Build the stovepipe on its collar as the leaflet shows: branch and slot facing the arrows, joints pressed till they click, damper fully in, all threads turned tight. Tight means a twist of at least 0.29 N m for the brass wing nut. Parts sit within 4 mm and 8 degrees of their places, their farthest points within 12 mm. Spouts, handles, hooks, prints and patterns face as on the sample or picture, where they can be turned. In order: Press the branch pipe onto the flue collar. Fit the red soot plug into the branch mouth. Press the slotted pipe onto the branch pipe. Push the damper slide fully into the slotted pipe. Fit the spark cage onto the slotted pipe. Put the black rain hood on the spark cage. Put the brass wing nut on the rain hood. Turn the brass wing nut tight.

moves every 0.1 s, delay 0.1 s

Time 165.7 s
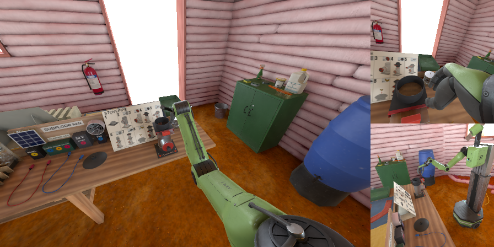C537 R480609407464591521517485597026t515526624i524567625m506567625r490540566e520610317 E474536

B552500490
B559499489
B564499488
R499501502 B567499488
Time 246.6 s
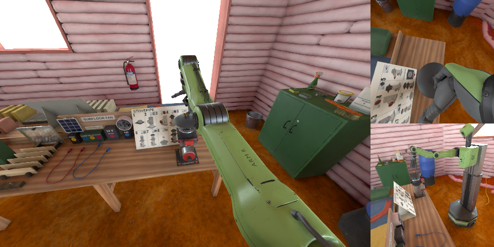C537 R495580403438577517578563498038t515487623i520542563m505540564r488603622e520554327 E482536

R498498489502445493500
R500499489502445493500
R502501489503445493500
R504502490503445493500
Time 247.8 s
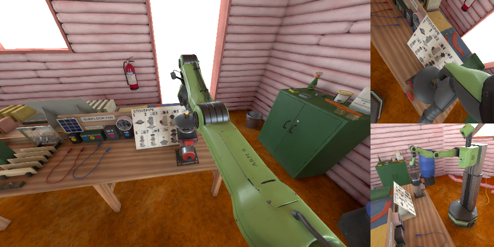C537 R504583391533587464450549572038t515487623i520542563m505540564r488603622e520554327 E482536

R495507500499526503500
R492503502498544506500
R491499504498552507500
R491497506498554507500
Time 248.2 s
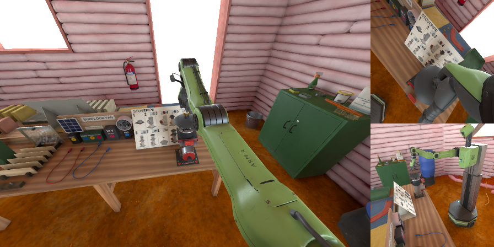C537 R501586391512587453480549585038t515487623i520542563m505540564r488603622e520554327 E482536

R492498507498555507500
R494497508498555507500
R495498509498555507500r499497501
R496498510497555507500r498496501
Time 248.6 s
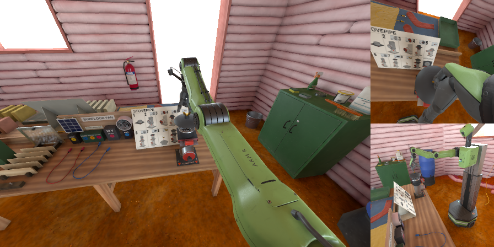C537 R496584395465585460541552575038t515487623i520542563m505540564r488604621e521555328 E482536

R497497510497555507500r497496501
R499497510498555506500r497496500
R501498510498556506500r498497500
R503498510499555507500r499498500
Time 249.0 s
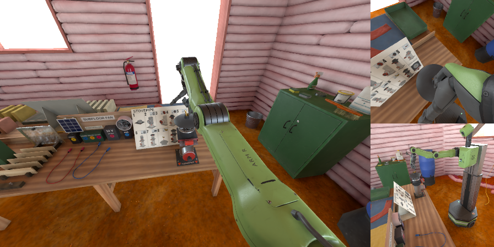C537 R494583401439579498577560522038t515487623i520542563m505540564r486601622e520554327 E482536

R505498510500555507500r501500500
R507499508499555507500r502501500
R508499507499553507500r503502501
R508499506500545506500
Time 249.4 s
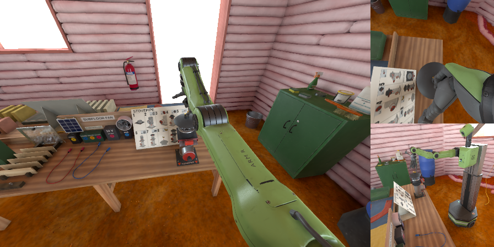C537 R497583406445574539568567469038t515487623i520542563m505540564r487603621e519555327 E482536

R507500504500533505500
R504500502500518503500r499497501
Rr497495500
Rr496495500
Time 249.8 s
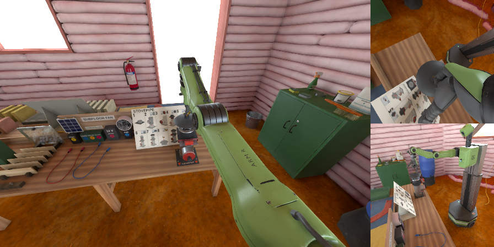C537 R501582409466571562540570441038t515487623i520542563m505540564r489604622e519555328 E482536

Rr496496499
R499500500500499500500r497497499
R496499499500488498500r499498499
R493498498500474496500r502500500
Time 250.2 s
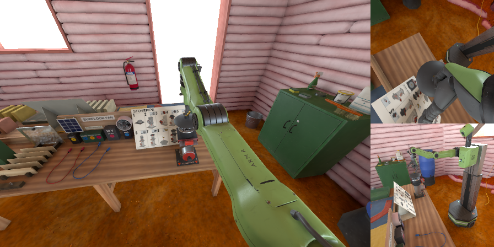C537 R500582409465571561542570442038t515487623i520542563m505540564r485601621e520555327 E482536

R491496495501459494500r503503501
R490495492501449493500
R492494490501444493500
R493493489501443493500
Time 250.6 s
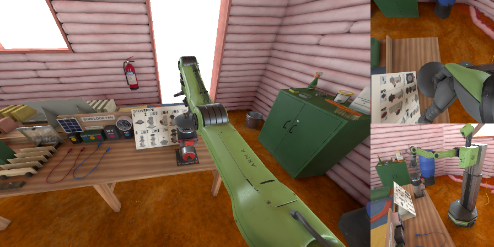C537 R496581406444574537570566473038t515487623i520542563m505540564r487603621e520555327 E482536

R496495488502442493500
R498497488502442493500
R500500488503443493500
R502501488503443493500
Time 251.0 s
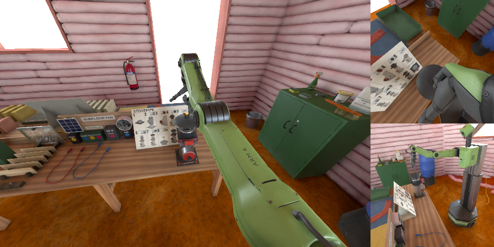C537 R495579398444581482569557545038t515487623i520542563m505540564r488603622e520552327 E482536

R504503489503442492500
R505502490503442492500
R507503492503443492500
R508503493503443492500
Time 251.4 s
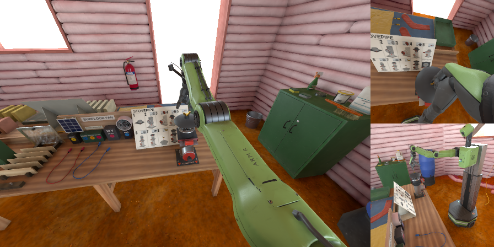C537 R498581393483587454517549586038t515487623i520542563m505540564r488603622e520553328 E482536

R509504495502443492500
R509506496501444491500
R507509498500462494500
R503511499
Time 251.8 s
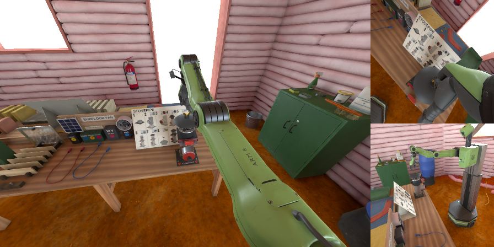C537 R504583391530587462455548575038t515487623i520542563m505540564r488603622e520554327 E482536

R497508501499515502500
R492503502498541506500
R490499504498554507500
R491498505498557508500
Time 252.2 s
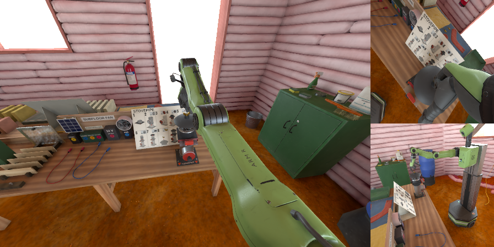C537 R501586391512587453479549585038t515487623i520542563m505540564r488603622e520554327 E482536

R492497507498558507500
R493498509497558507500
R495497510497557507500r499497500
R496497510498557507500r498496501
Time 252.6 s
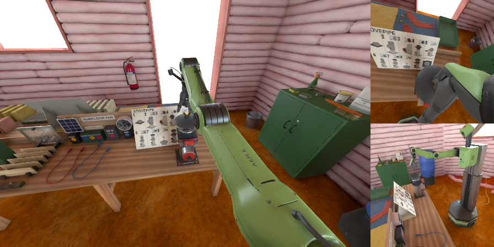C537 R496584395464584460543553573038t515487623i520542563m505540564r488604621e521554327 E482536

R498497511498558507500r498495501
R500498511498558507500r498495501
R502498510498558507500
R504498510499558507500r499497501
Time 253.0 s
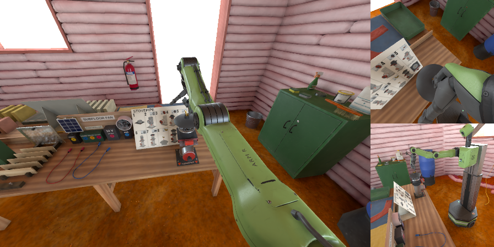C537 R494583401438579501578560518038t515487623i520542563m505540564r487602622e520555327 E482536

R506498510499558507500r499499501
R508499509500557508500r500501500
R508499506500551507500r501502500
R508500504500542506500r502502499
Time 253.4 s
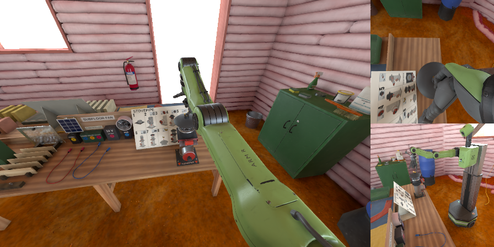C537 R498582407452572549559568458038t515487623i520542563m505540564r487603622e519556327 E482536

R505500503500526504500
Rr500498500
R500500500500502500500r499496501
Rr498494501
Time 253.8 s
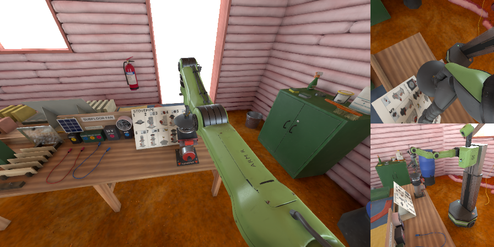C537 R501582409466571562540571442038t515487623i520542563m505540564r489605621e519556328 E482536

Rr497493501
Rr497493501
R496499500500491499500r497495502
R493498498500477497500r499498502
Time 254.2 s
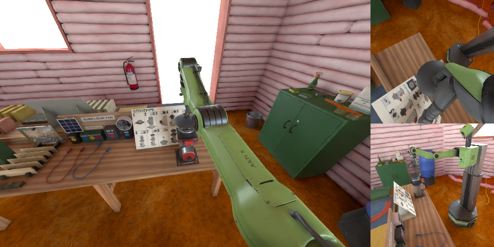C537 R501583409465571561541570442038t515487623i520542563m505540564r486600622e519556327 E482536

R491496495500462495500r501502501
R490495493500450493500r503504499
R491494491501444493500
R493493489502443493500r501502499
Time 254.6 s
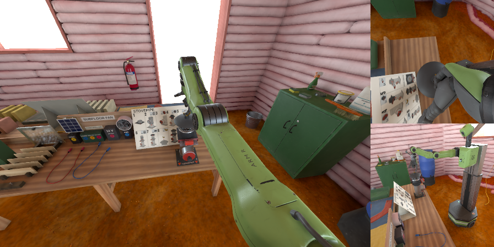C537 R496581405442575533572566477038t515487623i520542563m505540564r487602623e520554327 E482536

R495494488502443493500
R497497488502442493500
R500500488502442492500
R502501488503442492500
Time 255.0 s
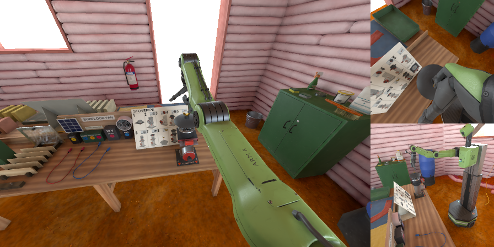C537 R494580398443581484570557542038t515487623i520542563m505540564r488603622e520553328 E482536

R504502489503442492500
R505503490503442492500
R507503492503442492500
R508502493503443492500
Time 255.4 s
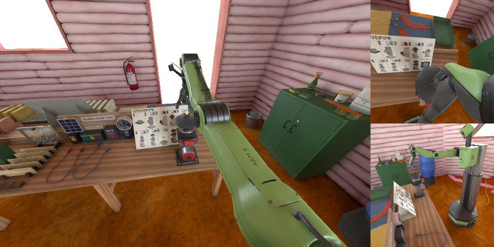C537 R498581393481587454519549585038t515487623i520542563m505540564r488603622e520553328 E482536

R509503494502443492500
R509506496501443491500
R507508498501458493500
R503511499500480497500
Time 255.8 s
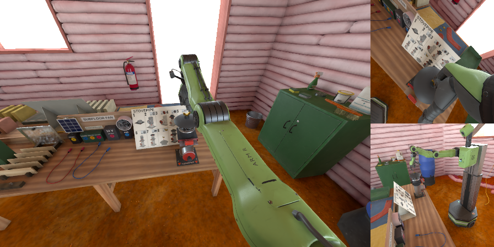C537 R504583391529587461456548576038t515487623i520542563m505540564r488603622e520554327 E482536

R498510501499509501500
R493504502498536505500
R491499503498552507500
R491498504498557508500
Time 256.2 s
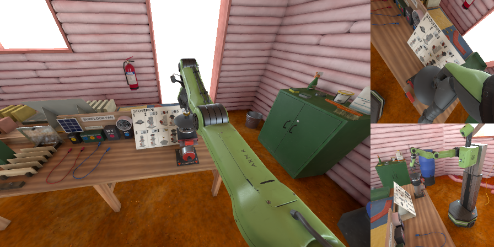C537 R502586391516587454474548584038t515487623i520542563m505540564r488603622e520554327 E482536

R492498507498558508500
R492497509497558507500
R494497510497558507500r499498500
R496497510498558507500r499497500
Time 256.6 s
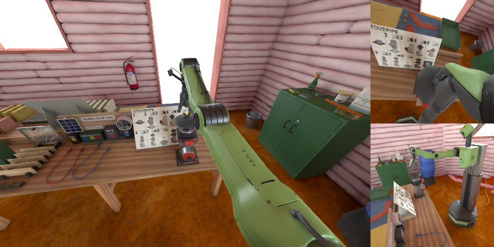C537 R496584394467585459539552576038t515487623i520542563m505540564r488604622e521554327 E482536

R498498510498558507500r498496500
R499498511498558507500r498496500
R501498511498558507500r497496501
R504497510498558507500r498497501
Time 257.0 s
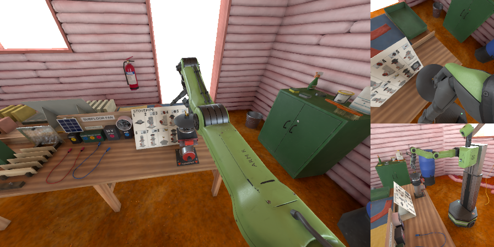C537 R494584401439579499577560522038t515487623i520542563m505540564r487602621e520555327 E482536

R506497509499558507500r499498502
R508498509500558508500r501500501
R508500507500553507500r502500501
R508500505500544506500r503500500
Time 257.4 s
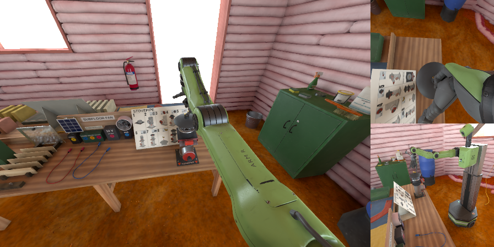C537 R498582407450573547561568460038t515487623i520542563m505540564r487603622e519556327 E482536

R506500503500529504500
R503500502500513502500r501499499
Rr500498499
Rr498497499
